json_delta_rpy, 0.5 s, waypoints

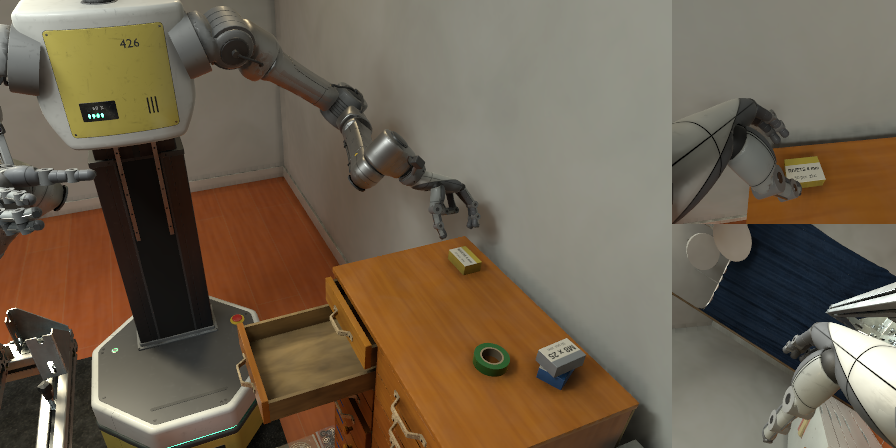R 516 -89 511, 50 85 16, 85 -51 9, 104, tips 9 -10 133, 25 112 135, 7 113 135, -11 113 131. L 439 644 223, 57 10 -82, 16 -99 0, 66, tips 12 -10 134, 26 -92 136, 7 -91 136, -11 -44 71. Camera 1243 45 862, -78 30 -55, 36 93 0

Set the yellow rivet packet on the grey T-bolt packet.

{"right": {"position": {"x": 0.3, "y": 0.1, "z": -0.1}, "rotation": {"roll": 0.1, "pitch": 0.0, "yaw": 0.0}}, "left": {"position": {"x": 20.8, "y": 0.8, "z": -34.4}, "rotation": {"roll": -0.1, "pitch": 0.1, "yaw": 0.5}, "grip": 0.58, "thumb": {"thumb_x": 0.2, "thumb_y": -2.0, "thumb_z": 0.0}, "index": {"index_x": 0.0, "index_y": 2.7, "index_z": 0.0}, "middle": {"middle_x": 0.0, "middle_y": 2.4, "middle_z": 0.0}, "ring": {"ring_x": 1.0, "ring_y": 0.0, "ring_z": 0.0}}}
